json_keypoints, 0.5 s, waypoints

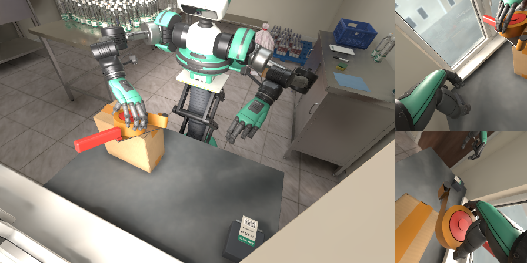R 612 -24 342, 29 -8 -95, 12 99 -4, 96, tips 0 -10 121, 23 108 122, 4 105 123, -14 97 121, -29 82 110. L 515 327 350, 11 -12 -99, -96 25 -13, 47, tips 15 -16 124, 23 -77 125, 6 -78 125, -10 -41 66, -22 -39 60. Base. Camera 970 352 792, -66 -23 -72, -40 91 8
{"right": {"points": [577.2, -14.2, 456.6, 604.5, -81.1, 344.6, 619.0, 33.9, 339.5], "thumb": [0.4, -10.0, 121.2], "index": [22.6, 108.0, 121.5], "middle": [4.0, 105.0, 122.9], "ring": [-14.0, 96.9, 120.9], "little": [-29.4, 82.2, 110.2]}, "left": {"points": [502.2, 341.8, 468.3, 482.7, 335.2, 345.5, 546.9, 318.8, 354.4], "thumb": [15.2, -15.8, 124.4], "index": [23.2, -77.0, 125.3], "middle": [6.0, -78.2, 125.2], "ring": [-10.4, -40.6, 66.1], "little": [-21.6, -39.2, 59.7]}, "base": [0.0, 0.0, 0.000]}

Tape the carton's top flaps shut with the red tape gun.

{"right": {"points": [584.3, 41.1, 453.2, 583.5, -18.9, 336.3, 597.6, 87.4, 330.9], "thumb": [-2.3, 25.4, 123.5], "index": [20.0, 100.4, 123.8], "middle": [3.6, 94.4, 123.6], "ring": [-12.6, 85.5, 121.4], "little": [-25.1, 75.6, 110.6]}, "left": {"points": [501.6, 342.3, 469.8, 482.3, 335.5, 346.9, 546.3, 319.1, 355.9], "thumb": [15.1, -15.8, 124.3], "index": [23.1, -76.3, 125.3], "ring": [-10.5, -40.6, 66.3], "little": [-21.3, -39.2, 60.1]}, "base": [0.0, -0.8, 0.000]}
